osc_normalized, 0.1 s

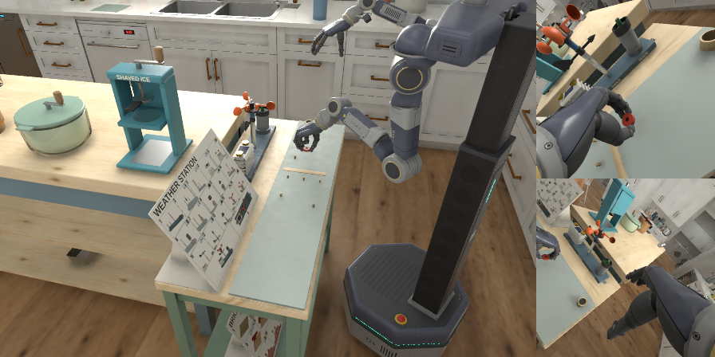R 584 -116 1122, 10 14 -98, 57 80 17, 96, tips 15 -12 123, 21 106 124, 4 106 125, -13 107 122, -28 104 102. L 445 178 860, 0 0 -100, -94 -33 0, 19, tips 15 -31 124, 23 -66 125, 6 -64 125, -10 -42 56, -22 -42 51. Base. Camera -353 1214 1705, 56 -57 -61, -73 -69 -2

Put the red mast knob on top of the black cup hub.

[0.000, 0.000, 0.000, 0.000, 0.000, 0.000, -1.00, 0.000, 0.000, 0.000, 0.000, 0.000, 0.000, 0.000, 0.000, 0.000, 0.000, 0.000, 0.000, 0.000, 0.000, 0.000, 0.045, 0.039, 0.125, 0.000, 0.000, 0.029, 0.91, 0.000, 0.000, 0.000, 0.000, 0.000, 0.000, 0.000, 0.000, 0.000, 0.000, 0.000, 0.000, 0.000, 0.000, 0.000, 0.000, 0.000, 0.000]
